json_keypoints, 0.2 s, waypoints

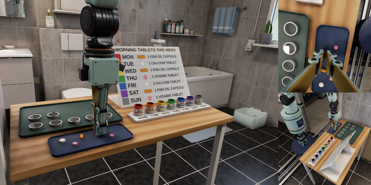R 644 138 28, 0 0 -100, -100 3 0, 9. Camera 52 356 356, 81 -50 -30, -51 -86 6
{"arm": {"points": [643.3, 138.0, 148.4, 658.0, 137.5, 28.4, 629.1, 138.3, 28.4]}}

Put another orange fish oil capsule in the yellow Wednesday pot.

{"arm": {"points": [643.3, 138.0, 148.9, 656.6, 137.6, 28.9, 630.4, 138.2, 28.9]}}
